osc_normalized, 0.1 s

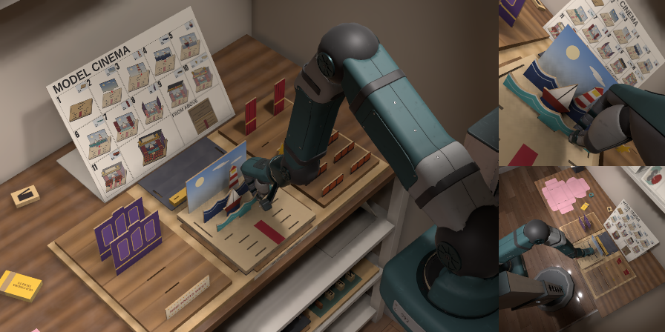R 6 -538 67, -10 -8 -99, 0 -100 8, 0, tips 16 40 124, 16 54 126, 6 45 63. Base. Camera 780 316 1380, -45 -51 -73, -75 66 0

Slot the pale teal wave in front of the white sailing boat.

[-0.001, -0.001, -0.014, 0.000, 0.000, 0.000, 0.99, 0.000, 0.000, 0.000, 0.000, 0.000, 0.000, 0.000, 0.000, 0.000, 0.000, 0.000, 0.000]
